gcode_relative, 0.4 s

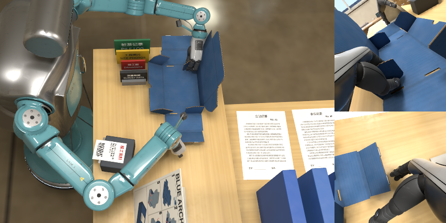R 527 -141 75, -29 59 -75, 61 -49 -62, 96, tips 15 -11 124, 21 104 125, 4 104 125. L 574 210 17, -17 -22 -96, -24 95 -17, 0, tips 22 -41 123, 20 -54 126, 4 -48 122. Base. Camera 479 -662 1453, 2 41 -91, 99 10 6

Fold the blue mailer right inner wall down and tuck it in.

T1 G91 G1 X-8.4 Y28.2 Z-16.6 A0.0 B-0.7 C0.8 S96.0
